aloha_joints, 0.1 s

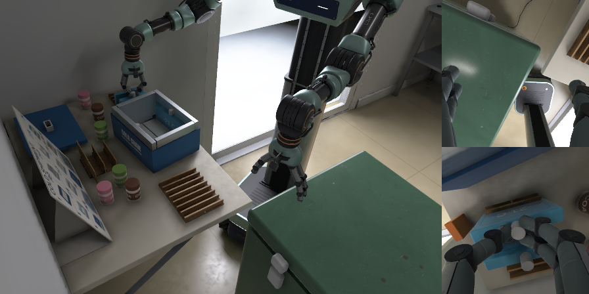R joints 11 38 67 40 -79 17, 469 -527 957, 8 1 -100, 85 -52 6, 6, tips 0 -12 145, 12 12 147, -12 12 146. L joints 50 0 47 0 -98 90, 656 237 1086, 0 0 -100, 0 -100 0, 126, tips 0 75 145, 12 -74 147, -12 -74 147. Torso joints 942. Base. Camera 1335 468 1806, -64 -40 -66, -58 81 7
[0.881, 0.000, 0.822, -0.001, -1.702, 1.570, 1.00, 0.000, 0.075, 0.145, 0.012, -0.074, 0.147, -0.012, -0.074, 0.147, 0.199, 0.670, 1.177, 0.692, -1.379, 0.305, 0.05, 0.000, -0.012, 0.145, 0.012, 0.012, 0.147, -0.012, 0.012, 0.146, 0.942, 0.000, 0.000, 0.000]

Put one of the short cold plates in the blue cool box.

[0.880, 0.001, 0.824, 0.000, -1.703, 1.570, 1.00, 0.000, 0.075, 0.145, 0.012, -0.074, 0.147, -0.012, -0.074, 0.147, 0.192, 0.688, 1.214, 0.707, -1.404, 0.323, 0.00, 0.000, -0.002, 0.142, 0.012, 0.003, 0.144, -0.012, 0.006, 0.144, 0.942, 0.000, 0.000, 0.000]
